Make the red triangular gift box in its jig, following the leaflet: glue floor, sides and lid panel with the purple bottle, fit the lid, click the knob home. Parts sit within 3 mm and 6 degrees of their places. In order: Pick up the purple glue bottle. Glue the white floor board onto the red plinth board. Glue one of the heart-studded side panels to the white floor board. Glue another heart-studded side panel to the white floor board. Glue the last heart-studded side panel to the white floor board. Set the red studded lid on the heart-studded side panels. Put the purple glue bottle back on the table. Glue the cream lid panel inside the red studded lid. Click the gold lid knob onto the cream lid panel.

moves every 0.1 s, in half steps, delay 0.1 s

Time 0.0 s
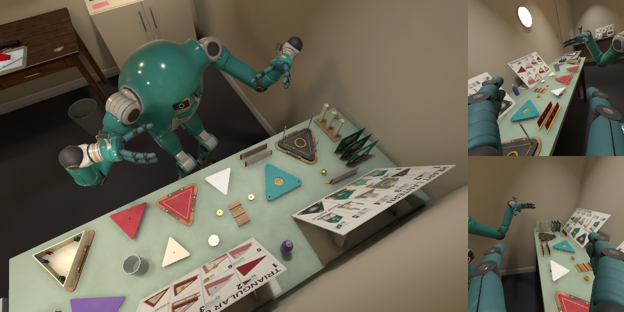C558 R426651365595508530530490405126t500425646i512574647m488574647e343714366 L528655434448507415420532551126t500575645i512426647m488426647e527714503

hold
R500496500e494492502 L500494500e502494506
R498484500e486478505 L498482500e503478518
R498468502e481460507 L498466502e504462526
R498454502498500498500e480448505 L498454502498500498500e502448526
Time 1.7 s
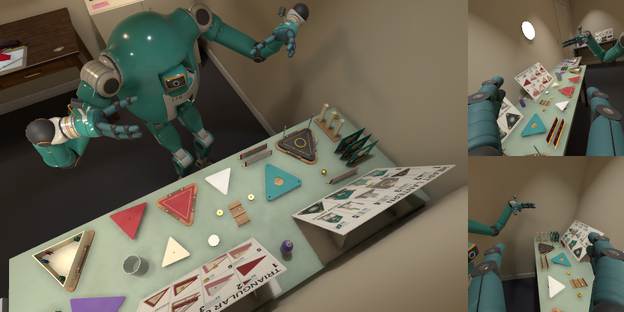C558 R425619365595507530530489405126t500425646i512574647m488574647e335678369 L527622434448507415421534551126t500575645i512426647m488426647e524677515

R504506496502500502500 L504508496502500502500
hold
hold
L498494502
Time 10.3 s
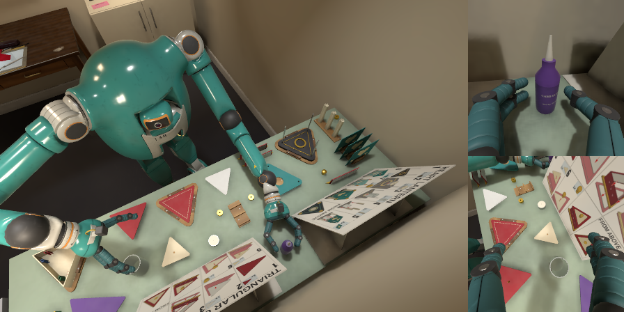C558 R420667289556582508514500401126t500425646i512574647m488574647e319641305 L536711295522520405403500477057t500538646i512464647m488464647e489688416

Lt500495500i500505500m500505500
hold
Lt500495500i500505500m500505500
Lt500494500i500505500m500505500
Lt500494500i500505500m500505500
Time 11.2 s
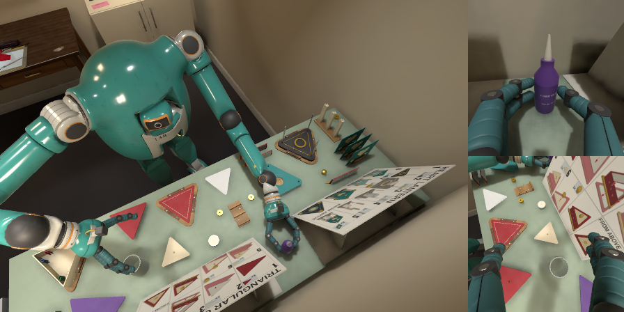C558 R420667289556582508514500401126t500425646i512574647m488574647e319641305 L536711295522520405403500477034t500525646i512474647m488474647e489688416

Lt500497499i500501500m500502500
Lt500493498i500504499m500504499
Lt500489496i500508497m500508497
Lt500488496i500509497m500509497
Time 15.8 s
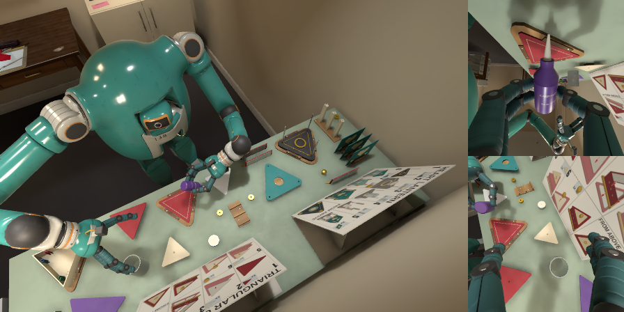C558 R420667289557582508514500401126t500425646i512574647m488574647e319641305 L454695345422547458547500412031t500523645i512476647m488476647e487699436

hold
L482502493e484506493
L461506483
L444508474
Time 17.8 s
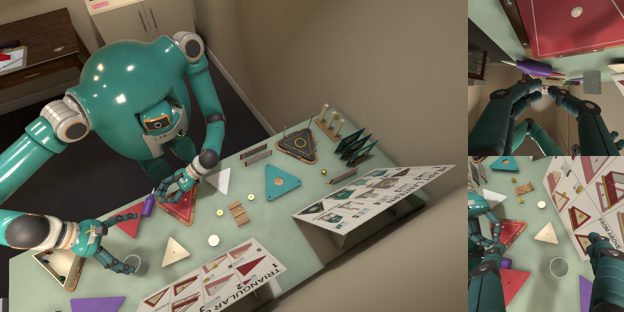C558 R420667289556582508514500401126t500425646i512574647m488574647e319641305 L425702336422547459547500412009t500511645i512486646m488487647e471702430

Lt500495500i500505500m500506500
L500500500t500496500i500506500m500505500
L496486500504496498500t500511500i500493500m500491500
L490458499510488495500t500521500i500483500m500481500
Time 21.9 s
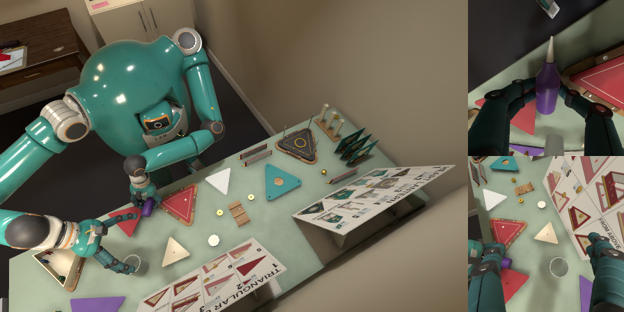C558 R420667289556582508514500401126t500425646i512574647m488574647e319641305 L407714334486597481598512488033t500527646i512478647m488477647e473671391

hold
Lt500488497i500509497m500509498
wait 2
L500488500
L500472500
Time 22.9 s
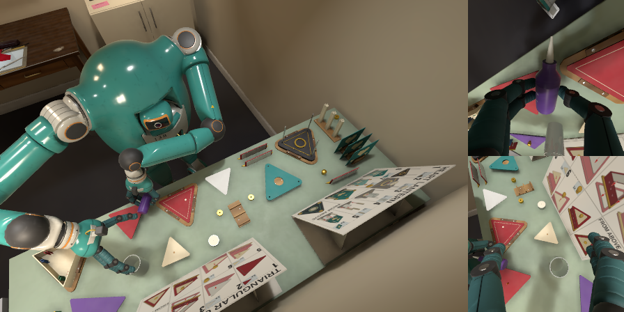C558 R420667289557582508514500401126t500425646i512574647m488574647e319641305 L408703334485597481598512487031t500526646i512478647m488478647e474667388

L541444511481520511500
L557458516473528514500
L569472521467536518500
L575482521463540517500
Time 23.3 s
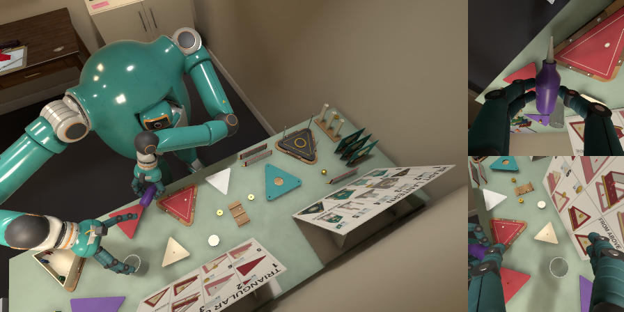C558 R420667289557582508514500401126t500425646i512574647m488574647e319641305 L417692337473591468593517468031t500526646i512478647m488478647e486667393

L577492521463540517500
L577498521463540519500
L577504521463540519500
L575512519463540519500
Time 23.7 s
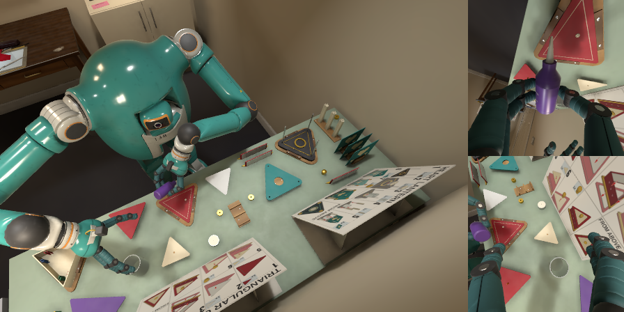C558 R420667289557582508514500401126t500425646i512574647m488574647e319641305 L433690341449574456577516438031t500526646i512478647m488478647e505674416

L575518517465538518500
L573522517465536518500
L561524514469532516500
L547522511475526512500
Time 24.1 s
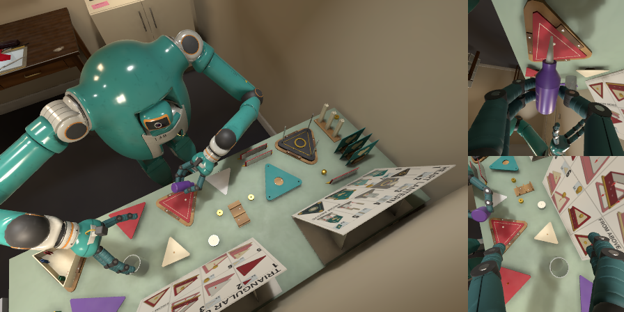C558 R420667289557582508514500401126t500425646i512574647m488574647e319641305 L448694345428554456555506417031t500526646i512478647m488478647e512678438

L526512506485514507500
L508504501494506502500
hold
hold
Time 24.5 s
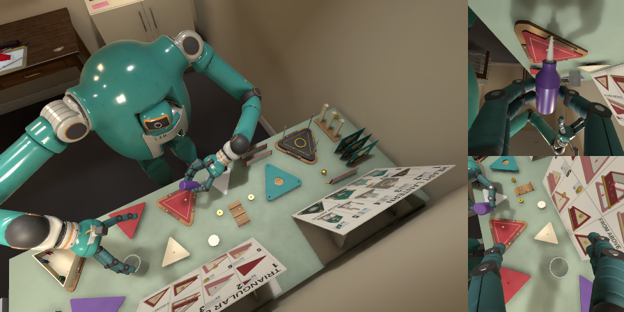C558 R420667289557582508514500401126t500425646i512574647m488574647e319641305 L453696346422547458547500412031t500526646i512478647m488478647e511681443

L480504493
L461508481
L446510472
L438512470
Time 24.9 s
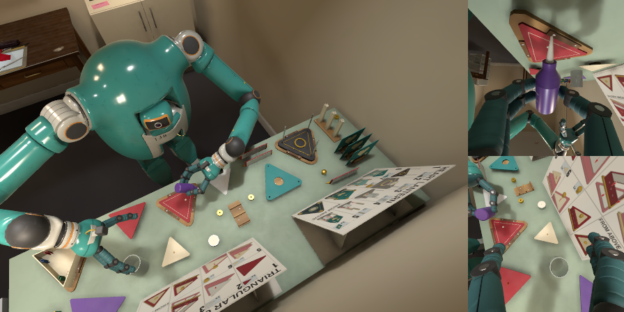C558 R421667289556582508514500401126t500425646i512574647m488574647e319641305 L447697343422547459547500412031t500526646i512478647m488478647e510682440

L436512469
L442514470
L456518477
L469520488
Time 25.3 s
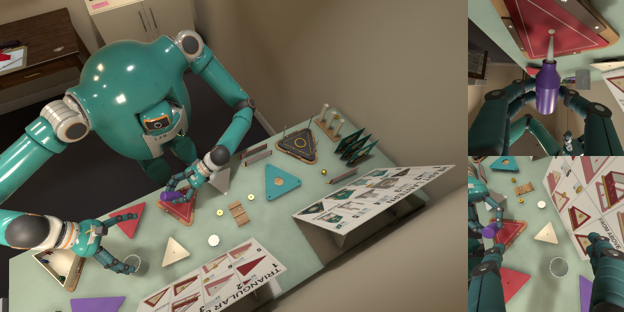C558 R420667289556582508514500401126t500425646i512574647m488574647e319641305 L434700337422547459547500412031t500526646i512478647m488478647e504684431

L480516499
L481512507
L477508510
L474504506
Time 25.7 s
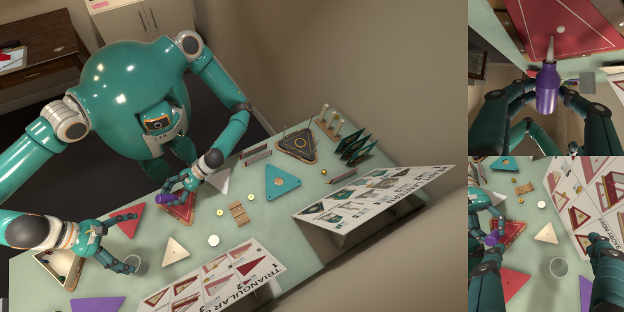C558 R421667289556582508514500401126t500425646i512574647m488574647e319641305 L429703337422547459547500412031t500526646i512478647m488478647e501686430

L470500498
L471500490
L477498480
L484498475
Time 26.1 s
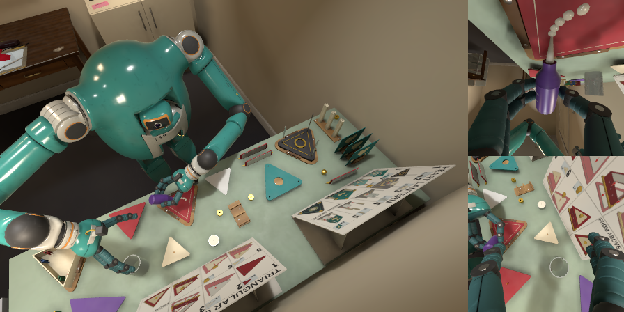C558 R420667289556582508514500401126t500425646i512574647m488574647e319641305 L423703336422547459547500412031t500526646i512478647m488478647e499688428

L494500472
L502500470
L512498473
L520498477
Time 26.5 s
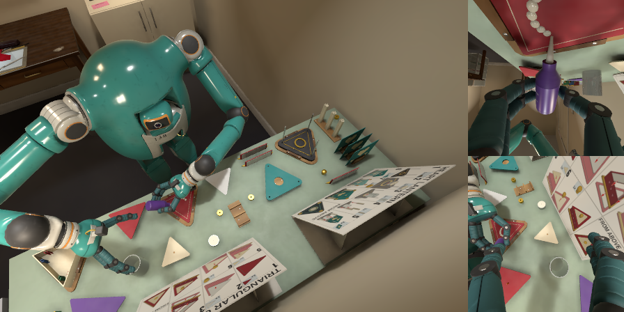C558 R420667289556582508514500401126t500425646i512574647m488574647e319641305 L422703330422547459547500412031t500526646i512478647m488478647e497687423

L527500484500498500500
L531500492
L532500504
L529500514
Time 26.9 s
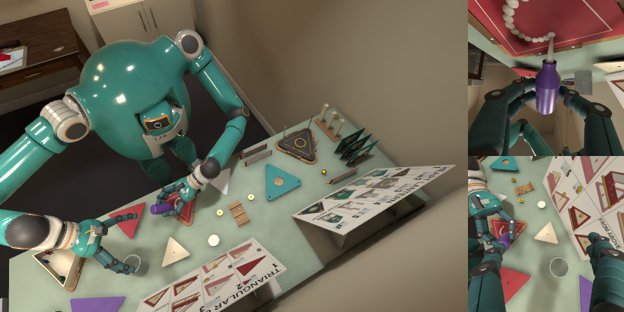C558 R420667289556582508514500401126t500425646i512574647m488574647e319641305 L428703327422547458548500412031t500526646i512478647m488478647e497685421

L521500521
L514500527
L504500530e504510526
L496500530
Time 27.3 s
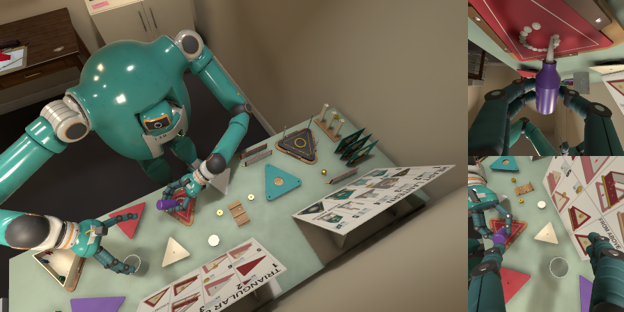C558 R420667289557582508514500401126t500425646i512574647m488574647e319641305 L432703332422547458548500412031t500526646i512478647m488478647e500685426

L486500527
L480500523
L477496514
L479490509
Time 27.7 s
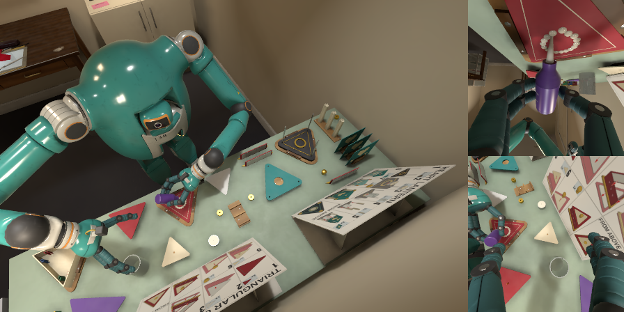C558 R420667289557582508514500401126t500425646i512574647m488574647e319641305 L429703337422547458548500412031t500526646i512478647m488478647e501687430

L495482508
L519478509
L547478515
L567482521
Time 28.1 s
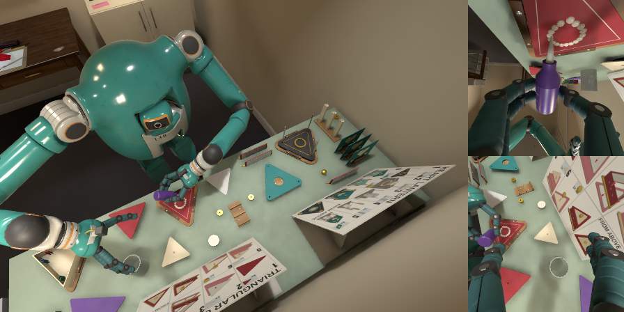C558 R420667289557582508514500401126t500425646i512574647m488574647e319641305 L430699339422547458548500412031t500526646i512478647m488478647e502687431

L579486524
L580488526500502500500
L571490523
L557492518
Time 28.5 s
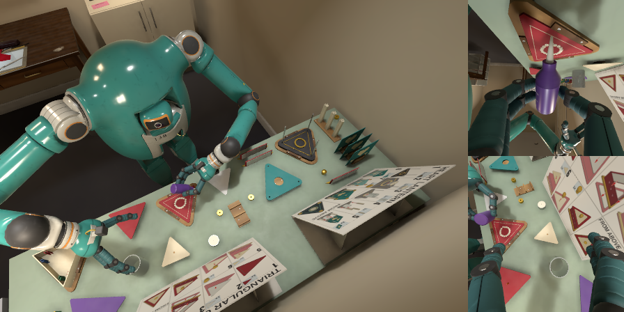C558 R421667289557582508514500401126t500425646i512574647m488574647e319641305 L447696344422547458547500412031t500526646i512478647m488478647e509683439

L531496510
hold
L500500500
hold
L504496500500498502500
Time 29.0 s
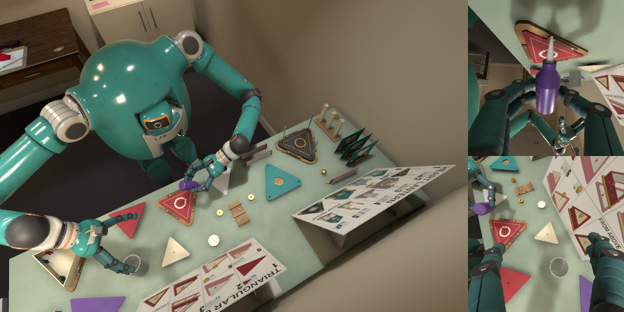C558 R420667289557582508514500401126t500425646i512574647m488574647e319641305 L452696346422547458547500412031t500526646i512478647m488478647e511681443

L518480507497490510500
L533462516495480520500
L548444525492472530500
L556430528489466535500
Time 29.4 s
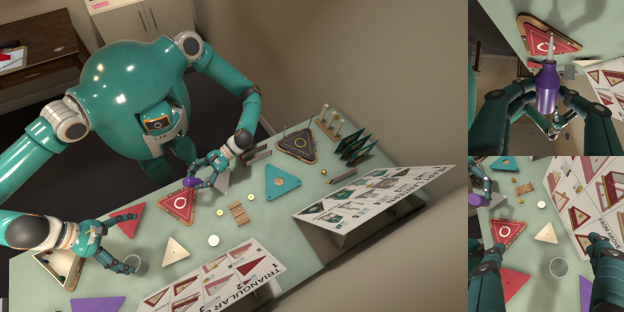C558 R420667289557582508514500401126t500425646i512574647m488574647e319641305 L457690348423538449556503417031t500526646i512478647m488478647e511682448

L562426530489462539500
L564428531489462539500e470524582
L564442531489462541500
L564456531489462541500
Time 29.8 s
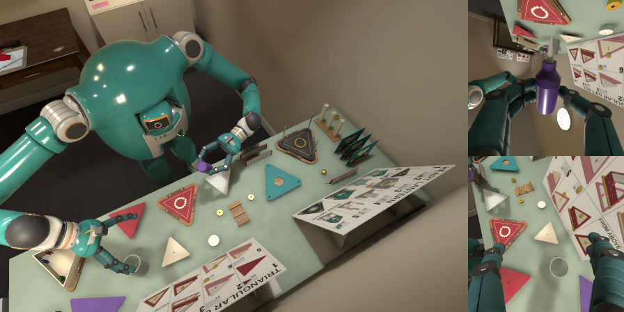C558 R420667289557582508514500401126t500425646i512574647m488574647e319641305 L471674354433513427574516435031t500526646i512478647m488478647e508686466

L564472529489460541500
R504500502500498500500t500504500i500496500m500496500 L564486527489460539500t500488496i500508498m500509497
R521506518496488502500t500510500i500495500m500495500 L564494527489462539500
R542510537490476503500t500505500 L564496527487460541500
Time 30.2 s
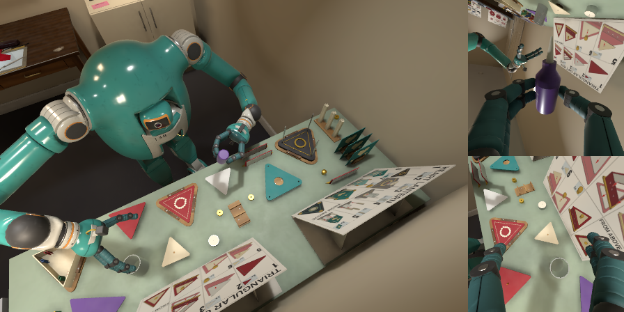C558 R421668290556582509516500401126t500428646i512571647m488571647e319641305 L486668360457490410583536457031t500526645i512478647m488478647e496692481

R562516553486466505500t500503500i500496500m500496500 L564496527487460541500
R574520561484460505500t500502500i500496500m500496500e571494455 L564496527489460541500
R580524564480458503500i500496500m500496500e589524454 L566496525489462539500
R584530566480458501500t500502501e603546459 L567498523489460539500
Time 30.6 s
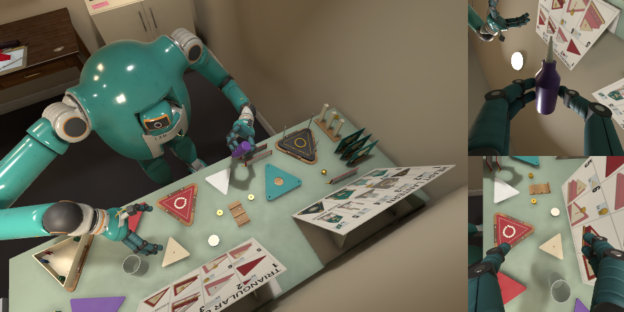C558 R435671302551585514541490409114t500434646i512565647m488565647e330637298 L501667365491475404578558477031t500526645i512478647m488478647e480698488

R583536570480458501500t500513502i500490502m500490502 L567500521489460541500
R579534572480460499500t500502500i500498500m500498500 L567500519489460539500
R571538575482460499500t500510501i500491501m500491501 L569504517489460539500
R564540581484462501500t500494498i500505499m500505499 L571504517489460539500
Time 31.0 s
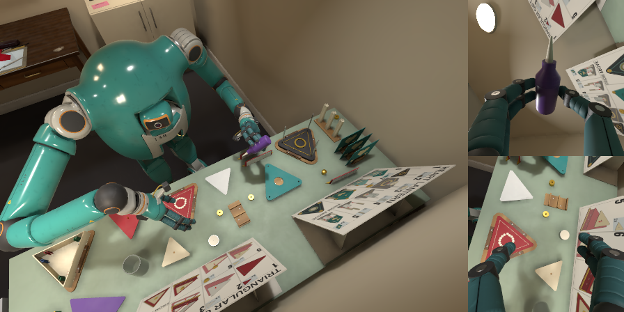C558 R452679317546587516566478428102t500440647i512559648m488559648e352647291 L516667370528470409563578494031t500526645i512478647m488478647e473700490

R556542586484464501500t500494498 L571502517489462541500
R550544590484464503500 L573504515489460541500
R546546589487464507500 L573506515489460539500
R544550587491464515500 L571506517489460539500e513512455
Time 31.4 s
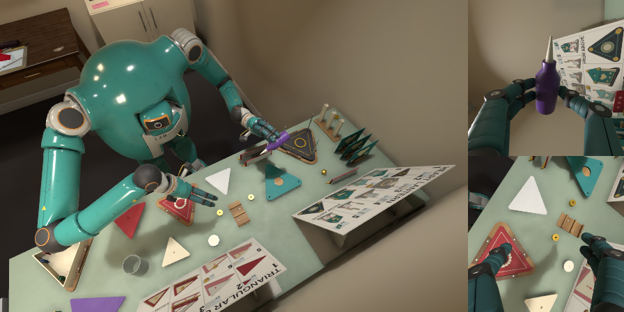C558 R463688335539590517584473453111t500436645i512564647m488564647e374656291 L533668374561477424537593501031t500526645i512478647m488478647e479699489

R542552583492464524500 L567510521489460541500e508514448
R541550579494466532500 L560514526491460541500e500518442
R533546569496472532500 L554520534491460541500e490520439
R524536554496478526500 L549522538489460539500e488518437
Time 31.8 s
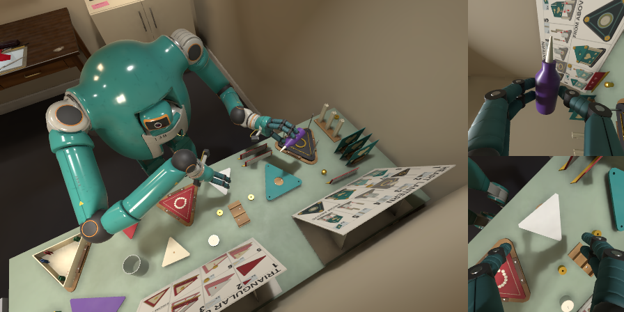C558 R472699353516597520597488477112t500435645i512564647m488564647e399660298 L547671379584494447508600501031t500526645i512478647m488478647e480702478

R512520529497488516500 L547522539489460537500
R503506508500496506500 L543522539491462537500
R500500500 L536520533492468533500
L528514524494476526500
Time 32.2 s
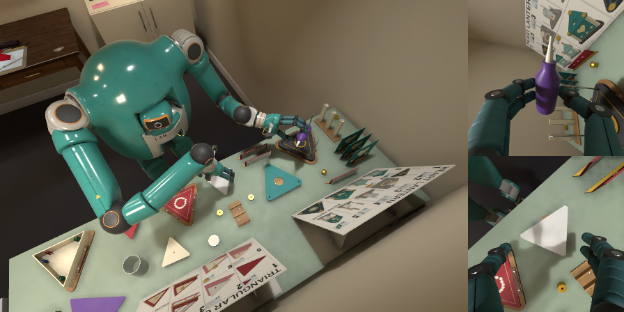C558 R474703358505598519599498485112t500435645i512564647m488564647e411660304 L557676388595516472481598492031t500526645i512478647m488478647e478705465

L517510515497486514500
hold
L500500502500498500500
hold
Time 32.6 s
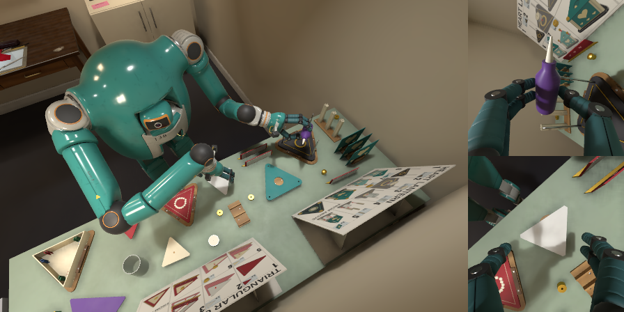C558 R474703358505598519599498485112t500435645i512564647m488564647e411660304 L560678391595524480473596488031t500526645i512478647m488478647e478705459

R500502500
R500516504
R499532508500500502500
R497540510
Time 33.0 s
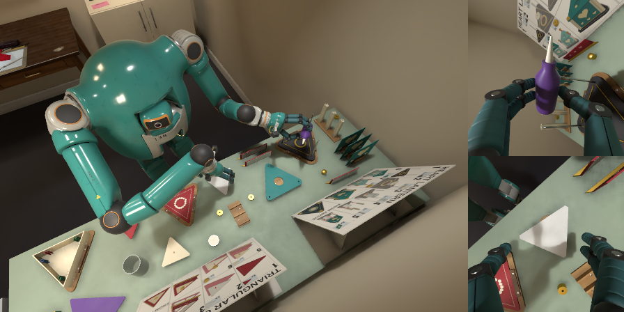C558 R474705359505598519599498485112t500435645i512564647m488564647e411661304 L560678391595524480473596488031t500526645i512478647m488478647e478705458

R497542510498498502500
R499538508
R502528506
R500518504
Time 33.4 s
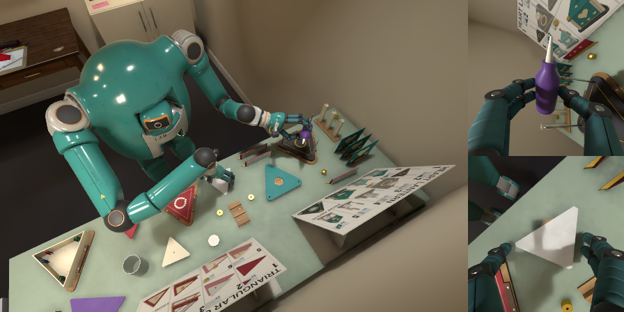C558 R473714361504598518599499486112t500435645i512564647m488564647e411665307 L560678391595524480473596488031t500526645i512478647m488478647e478705458

R500510502
hold
R500502500
hold
hold
